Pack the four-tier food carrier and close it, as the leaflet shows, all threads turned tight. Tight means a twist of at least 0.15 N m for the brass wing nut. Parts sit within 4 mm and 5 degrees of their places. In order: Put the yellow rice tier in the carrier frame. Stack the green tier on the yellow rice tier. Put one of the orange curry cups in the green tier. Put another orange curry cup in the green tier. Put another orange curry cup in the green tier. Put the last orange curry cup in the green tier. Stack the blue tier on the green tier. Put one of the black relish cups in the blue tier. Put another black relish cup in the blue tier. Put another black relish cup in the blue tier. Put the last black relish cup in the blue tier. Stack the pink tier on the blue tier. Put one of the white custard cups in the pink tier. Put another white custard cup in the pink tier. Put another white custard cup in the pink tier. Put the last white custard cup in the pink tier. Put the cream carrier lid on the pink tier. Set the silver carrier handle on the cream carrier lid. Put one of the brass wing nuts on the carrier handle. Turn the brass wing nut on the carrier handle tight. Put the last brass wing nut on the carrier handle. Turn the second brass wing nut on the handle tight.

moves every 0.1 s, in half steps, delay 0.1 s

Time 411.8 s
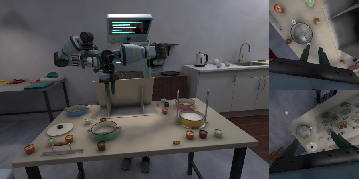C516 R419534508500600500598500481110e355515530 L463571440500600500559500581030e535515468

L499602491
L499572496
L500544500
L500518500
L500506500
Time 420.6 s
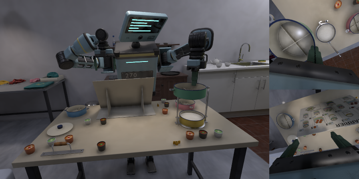C516 R451534484500600500600500506110e383515489 L576550423500600499566500575002e610498493

L503496498500500500500
hold
hold
L498498501
hold
hold
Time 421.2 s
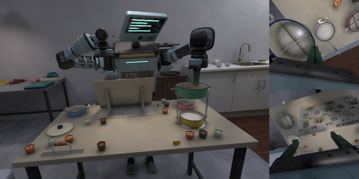C516 R451534484500600500600500506110e383515489 L576549423501600499566500575002e610498493

hold
L505500511
L514500527
L528500551498502501500
L539500573499504503500
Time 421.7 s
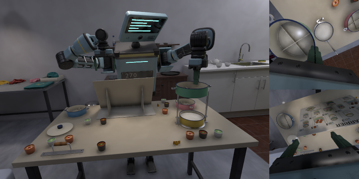C516 R451534484500600500600500506110e383515489 L579549429501600499567500575002e617498498

L546500587501504502500e571504570
L550502592500504500500e569506579
L548502593500504500500e565514579
L545506586501504502500e556522573
L530526557
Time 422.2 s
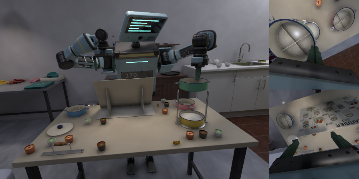C516 R451534484500600500600500506110e383515489 L592550453500600499569501572002e635502519

L514546527
L503542508
L500532500
L500516500
hold
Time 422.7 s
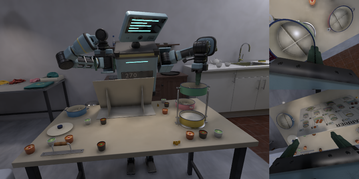C516 R451534484500600500600500506110e383515489 L594560456500600500570500572002e638507521

hold
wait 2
L499500498500500500500
L501502497
L502506499
L500508500
